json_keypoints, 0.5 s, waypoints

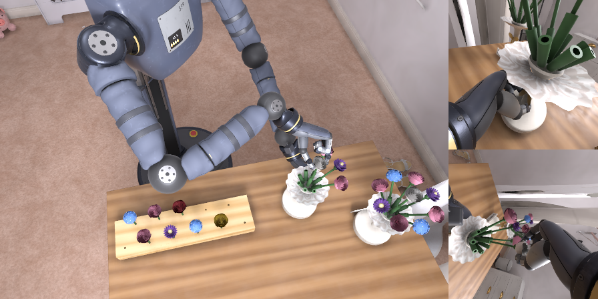R 629 -60 303, 58 -44 -69, 62 79 2, 16, tips 14 25 124, 15 67 125, 6 45 63, -10 43 56, -22 42 51. L 631 -56 42, 23 -73 -64, -95 -31 0, 10, tips 15 -28 124, 16 -59 125, 7 -46 62, -10 -43 56, -22 -42 51. Base. Camera 641 -549 1095, -28 42 -86, 84 55 -1
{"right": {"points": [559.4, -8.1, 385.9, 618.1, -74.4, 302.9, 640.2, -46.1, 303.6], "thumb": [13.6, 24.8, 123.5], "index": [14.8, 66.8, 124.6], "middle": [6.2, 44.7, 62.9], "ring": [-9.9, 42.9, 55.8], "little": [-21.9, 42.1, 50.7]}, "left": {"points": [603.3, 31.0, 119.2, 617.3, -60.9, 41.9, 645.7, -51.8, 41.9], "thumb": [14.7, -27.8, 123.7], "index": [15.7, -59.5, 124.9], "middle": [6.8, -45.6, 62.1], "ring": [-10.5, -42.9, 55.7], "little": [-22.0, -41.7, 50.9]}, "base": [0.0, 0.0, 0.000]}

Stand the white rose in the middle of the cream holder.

{"right": {"points": [559.5, -8.1, 371.6, 622.2, -68.8, 288.5, 635.2, -52.1, 288.9], "thumb": [17.3, 42.1, 118.9], "index": [17.5, 49.3, 119.6], "ring": [-10.0, 43.1, 55.7], "little": [-21.6, 42.1, 50.6]}, "left": {"points": [603.9, 31.7, 120.0, 622.2, -58.8, 42.6, 641.2, -52.7, 42.6], "thumb": [20.3, -46.2, 118.4], "index": [18.7, -40.9, 117.9], "middle": [6.8, -45.7, 62.1], "ring": [-10.7, -43.1, 55.3], "little": [-21.2, -40.8, 51.8]}, "base": [-0.3, 0.0, 0.001]}
